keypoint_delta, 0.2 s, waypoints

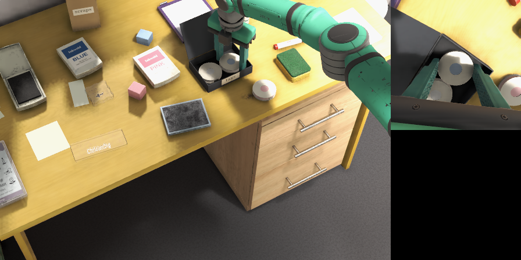R 96 1441 1264, 4 100 6, 84 0 -54, 66. Camera 1462, 0 82 58, 100 1 0

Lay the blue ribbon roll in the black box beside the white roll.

R500501500487500508513501492
